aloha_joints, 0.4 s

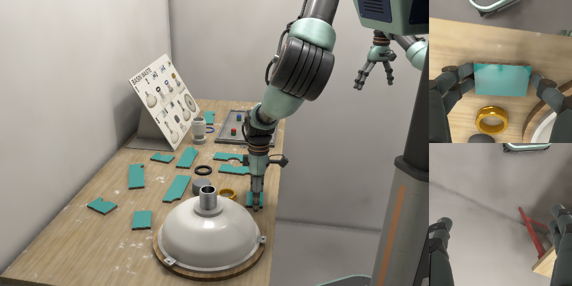R joints 6 0 109 0 -115 -90, 432 -237 203, 0 0 -100, 0 100 0, 126, tips 0 -75 146, 12 74 147, -12 74 147. L joints -49 34 106 26 -54 -15, 130 380 16, 1 0 -100, -90 43 -1, 75, tips 0 50 145, 12 -43 146, -12 -43 146. Torso joints 881. Base. Camera -733 788 643, 86 -28 -43, -32 -95 -1
[-0.863, 0.585, 1.858, 0.456, -0.948, -0.256, 0.60, 0.000, 0.050, 0.145, 0.012, -0.043, 0.146, -0.012, -0.043, 0.146, 0.101, -0.002, 1.898, -0.003, -1.999, -1.572, 1.00, 0.000, -0.075, 0.146, 0.012, 0.074, 0.147, -0.012, 0.074, 0.147, 0.881, 0.000, 0.000, 0.000]

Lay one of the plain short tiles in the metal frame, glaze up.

[-0.860, 0.582, 1.852, 0.454, -0.954, -0.259, 0.55, 0.000, 0.050, 0.146, 0.012, -0.036, 0.146, -0.012, -0.036, 0.146, 0.101, -0.004, 1.899, -0.006, -2.001, -1.573, 1.00, 0.000, -0.075, 0.146, 0.012, 0.074, 0.147, -0.012, 0.074, 0.147, 0.881, 0.000, 0.000, 0.000]
